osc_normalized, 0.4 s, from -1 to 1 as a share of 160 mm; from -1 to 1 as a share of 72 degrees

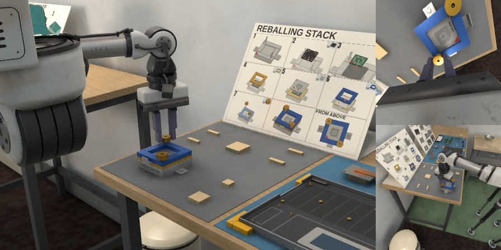R 545 360 57, -1 0 -100, -100 -1 1, 24. Base. Camera 189 -650 471, 36 87 -34, 92 -40 -5

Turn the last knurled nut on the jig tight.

[0.004, 0.000, -0.001, 0.001, -0.003, -0.714, 0.99, 0.000, 0.000, 0.000]
